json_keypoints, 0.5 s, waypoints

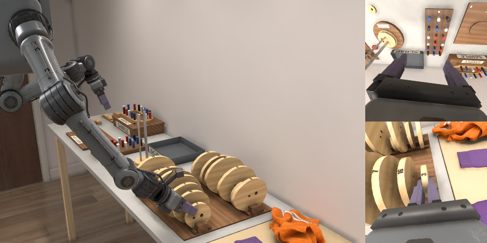R 460 -491 78, 75 13 -64, 18 -98 0, 14. L 336 300 260, 34 0 -94, 0 100 0, 94. Base. Camera 7 -1783 818, 30 90 -30, 94 -33 -4
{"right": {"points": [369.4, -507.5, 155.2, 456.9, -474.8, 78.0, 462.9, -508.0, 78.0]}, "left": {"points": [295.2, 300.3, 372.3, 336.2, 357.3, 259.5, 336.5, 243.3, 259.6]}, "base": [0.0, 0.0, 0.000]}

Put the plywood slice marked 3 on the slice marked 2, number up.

{"right": {"points": [369.4, -507.2, 171.2, 458.1, -481.4, 93.9, 461.6, -501.1, 94.0]}, "base": [0.1, 0.1, 0.000]}
